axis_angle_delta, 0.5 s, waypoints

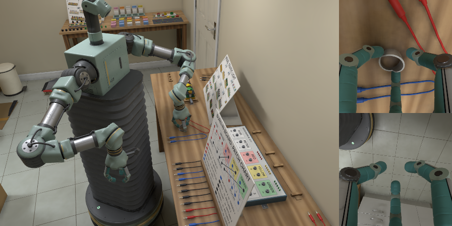R 303 -384 107, -2 -2 -100, 29 -96 1, 35, tips 0 -25 147, 22 13 147, -22 13 147. L 408 142 19, 8 15 -98, 44 88 17, 44, tips 0 29 146, 27 -15 147, -27 -15 147. Base. Camera 838 -1031 1016, -33 74 -58, 93 37 -4

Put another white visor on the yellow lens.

right position: 0.0 0.0 0.0; gripper: 3.6; index: 0.0 0.0 0.0; middle: 0.0 0.0 0.0
left position: 0.0 0.0 0.1; gripper: 3.8; thumb: 0.0 -1.0 0.0; index: -0.1 -0.1 0.0; middle: 0.0 -0.1 0.0
base: 0.0 0.0 0.0
